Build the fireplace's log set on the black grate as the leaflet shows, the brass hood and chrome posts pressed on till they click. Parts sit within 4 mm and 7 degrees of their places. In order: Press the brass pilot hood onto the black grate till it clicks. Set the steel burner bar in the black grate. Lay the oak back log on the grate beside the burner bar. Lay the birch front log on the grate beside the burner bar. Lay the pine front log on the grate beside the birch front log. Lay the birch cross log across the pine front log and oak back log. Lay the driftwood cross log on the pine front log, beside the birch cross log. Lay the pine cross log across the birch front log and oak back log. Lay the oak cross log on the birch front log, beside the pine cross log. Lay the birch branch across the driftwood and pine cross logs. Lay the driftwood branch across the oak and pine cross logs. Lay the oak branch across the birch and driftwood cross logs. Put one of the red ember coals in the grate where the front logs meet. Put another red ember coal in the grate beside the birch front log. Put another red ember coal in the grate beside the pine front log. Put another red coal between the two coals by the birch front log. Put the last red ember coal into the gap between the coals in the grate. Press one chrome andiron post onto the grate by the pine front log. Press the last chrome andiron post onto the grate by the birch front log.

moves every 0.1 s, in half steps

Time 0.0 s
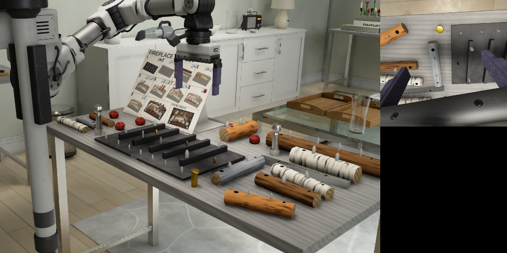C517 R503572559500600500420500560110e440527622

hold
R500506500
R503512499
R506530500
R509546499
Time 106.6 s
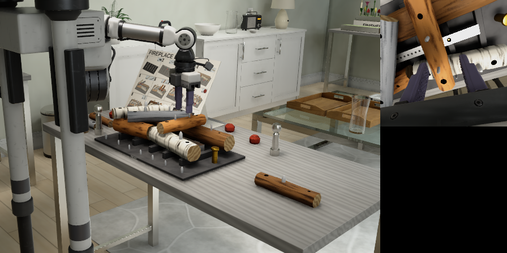C517 R495601617500600500557500418048e406536618

R565498432498534499500
R574516423500540500500
R581528416500544500500
R582530414500544500500
R582528414498544499500
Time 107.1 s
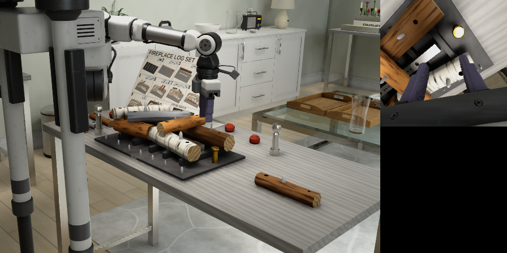C517 R514604598499600500526500403048e427537623

R582528414498544499508
R582528414501544498500
R582528414501542498500
R580528414500544500500
R582528414500544500500
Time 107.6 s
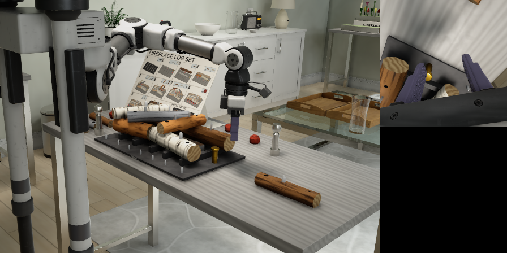C517 R534611577499600500488500401056e456541621

R582528414500544500500
R582528414499544497500
R579528416499544497500
R579528416499542497500
R578526418500542500500
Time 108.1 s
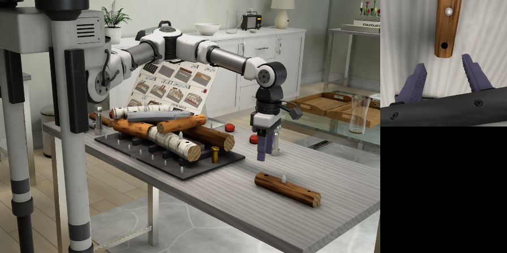C517 R554618556499600500452499412056e483548611

R577526421500540500500
R567522433501536498500
R551518446499528497500
R534512465499518497500
R520506480501510498500
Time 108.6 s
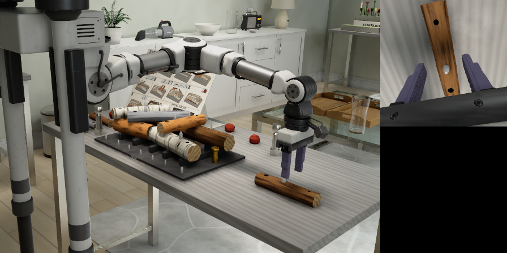C517 R569623540499600499430499428056e500553597

R510502491
R503500497500502500500
hold
hold
hold
hold
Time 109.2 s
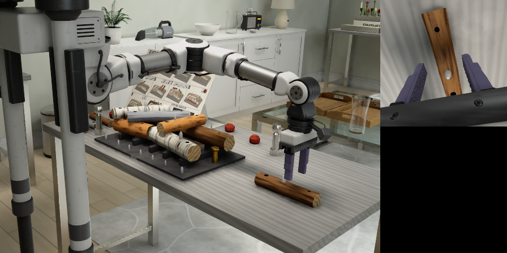C517 R570624539500600500428500430056e501553596

R491508507
R483518517
R475536527
R473550529
R478560520
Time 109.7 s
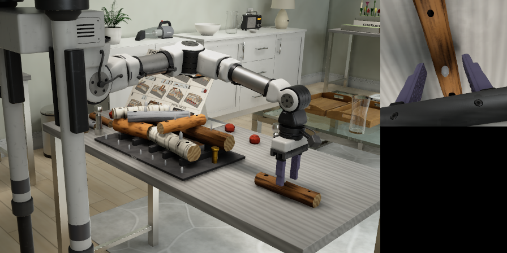C517 R565631544500600500428500430056e497555600

R490556511e492536510
R497540503e499530502
R499522502e500514500
R500508500
R502502501501500498500
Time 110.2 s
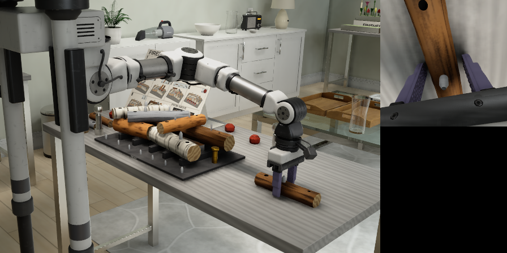C517 R564639545500600500428500430056e496561601

hold
R500500500500500500460
R500498500500500500460
R500498500500500500460
R500500500500500500460
